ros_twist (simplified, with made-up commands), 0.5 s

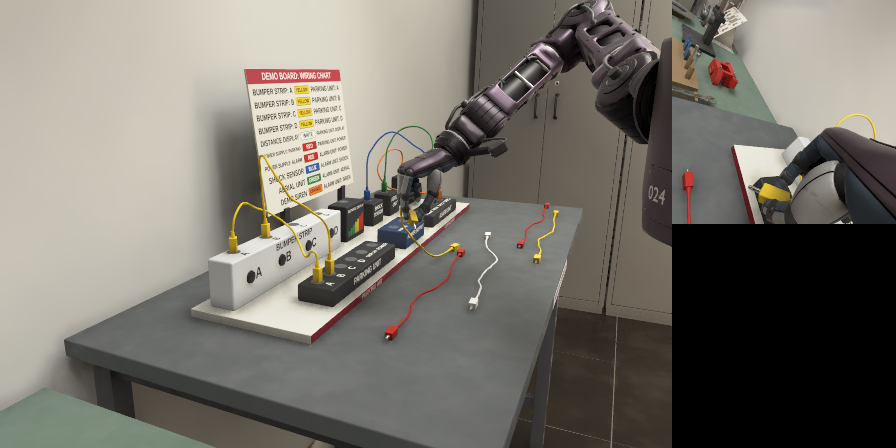R 342 -325 170, 21 12 -97, 95 23 23, 3, tips 14 28 104, 14 48 105, 6 38 53, -8 36 47, -18 35 42. Base. Camera 526 567 396, -6 -96 -26, -100 7 -1

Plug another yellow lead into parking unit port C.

twist: {linear: {x: -0.001, y: -0.001, z: 0.000}, angular: {x: 0.00, y: 0.00, z: 0.00}}
gripper: {position: 0.000}
thumb: {thumb_x: 0.000, thumb_y: 0.000, thumb_z: 0.000}
index: {index_x: 0.000, index_y: 0.000, index_z: 0.000}
middle: {middle_x: 0.000, middle_y: 0.000, middle_z: 0.000}
ring: {ring_x: 0.000, ring_y: 0.000, ring_z: 0.000}
little: {little_x: 0.000, little_y: 0.000, little_z: 0.000}
cmd_vel: {linear: {x: 0.030, y: 0.036}, angular: {z: 0.000}}
